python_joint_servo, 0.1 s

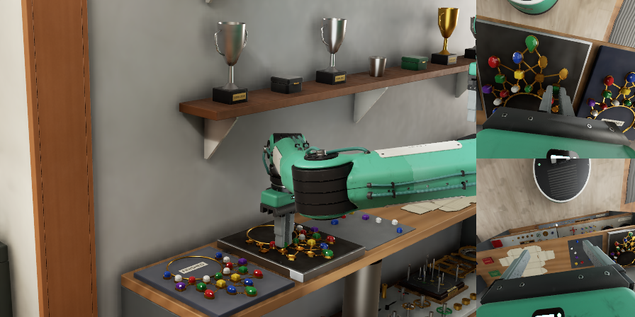R joints 111 41 -82 126 -64 98 -93, 402 -135 313, 0 0 -100, 0 100 0, 110. L joints 79 52 -87 94 83 -85 43, 615 321 51, 0 0 -100, -1 100 0, 14. Torso joints 591. Camera -387 1483 671, 68 -68 -27, -71 -71 2
right.servo_j([1.940, 0.721, -1.439, 2.194, -1.125, 1.705, -1.619])
right.gripper.move(0.110)
left.servo_j([1.375, 0.910, -1.520, 1.646, 1.440, -1.475, 0.746])
left.gripper.move(0.014)
torso.move(0.591)

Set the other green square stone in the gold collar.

left.servo_j([1.363, 0.908, -1.523, 1.643, 1.431, -1.462, 0.744])
left.gripper.move(0.000)
